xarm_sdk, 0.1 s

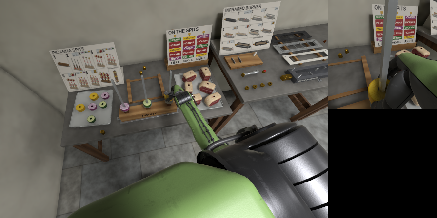R 562 -258 172, 35 33 -88, 69 -72 0, 49, tips 15 15 124, 24 78 126, 6 79 125, -10 43 56. Base. Camera 111 -27 893, 46 -20 -87, -40 -92 0
arm.set_servo_cartesian([562.4, -257.6, 172.3, 179.8, -28.9, 44.0])
arm.set_gripper_position(432)
arm.move_thumb(15.3, 14.6, 124.4)
arm.move_index(23.7, 77.6, 125.6)
arm.move_middle(6.2, 79.3, 125.3)
arm.move_ring(-10.0, 43.4, 55.6)
base.move(0.0, 0.0, 0.0)

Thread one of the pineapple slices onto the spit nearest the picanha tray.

arm.set_servo_cartesian([562.4, -257.7, 145.2, 179.7, -28.9, 44.7])
arm.set_gripper_position(300)
arm.move_thumb(15.6, 23.6, 123.4)
arm.move_index(23.5, 75.3, 124.7)
arm.move_middle(6.2, 73.9, 123.6)
arm.move_ring(-10.0, 43.5, 55.7)
base.move(0.1, 0.0, 0.0)
